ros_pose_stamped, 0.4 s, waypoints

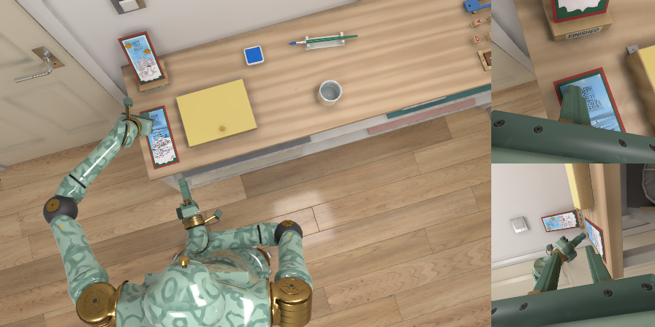R 419 80 75, 96 27 -7, -7 -1 -100, 40. L 670 224 30, 52 -13 -84, -25 -97 0, 0. Base. Camera 251 -137 1471, 16 0 -99, -2 -100 -1
right_pose: {position: {x: 0.4191, y: 0.0799, z: 0.0753}, orientation: {x: -0.583, y: 0.443, z: -0.408, w: 0.546}}
right_gripper: {position: 0.0400}
left_pose: {position: {x: 0.6700, y: 0.2236, z: 0.0296}, orientation: {x: 0.952, y: -0.120, z: 0.278, w: 0.034}}
left_gripper: {position: 0.0000}
base: {forward: 0.0000, left: 0.0000, turn_left: 0.000}

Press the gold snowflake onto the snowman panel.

right_pose: {position: {x: 0.4191, y: 0.0796, z: 0.0753}, orientation: {x: -0.583, y: 0.443, z: -0.408, w: 0.546}}
left_pose: {position: {x: 0.6689, y: 0.2237, z: 0.0198}, orientation: {x: 0.952, y: -0.120, z: 0.278, w: 0.034}}
base: {forward: 0.0000, left: 0.0002, turn_left: 0.000}
